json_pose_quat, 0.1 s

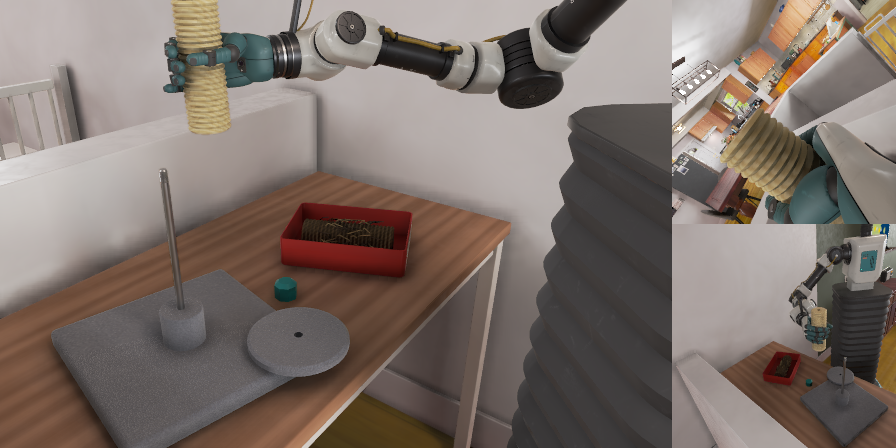R 561 -324 412, 54 84 -2, 84 -54 -1, 13, tips 16 23 121, 22 56 122, 5 46 121, -12 51 118, -27 79 110. Base. Camera 455 419 536, -12 -89 -44, -99 12 1
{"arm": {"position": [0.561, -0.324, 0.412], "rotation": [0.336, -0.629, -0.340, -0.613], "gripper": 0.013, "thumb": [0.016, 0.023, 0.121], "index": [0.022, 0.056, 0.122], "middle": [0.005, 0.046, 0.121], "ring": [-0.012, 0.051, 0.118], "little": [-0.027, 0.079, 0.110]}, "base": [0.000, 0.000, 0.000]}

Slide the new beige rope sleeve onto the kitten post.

{"arm": {"position": [0.586, -0.320, 0.406], "rotation": [0.313, -0.630, -0.336, -0.627], "gripper": 0.000, "thumb": [0.021, 0.058, 0.110], "index": [0.020, 0.041, 0.117], "middle": [0.005, 0.043, 0.119], "ring": [-0.012, 0.046, 0.116], "little": [-0.027, 0.080, 0.110]}}
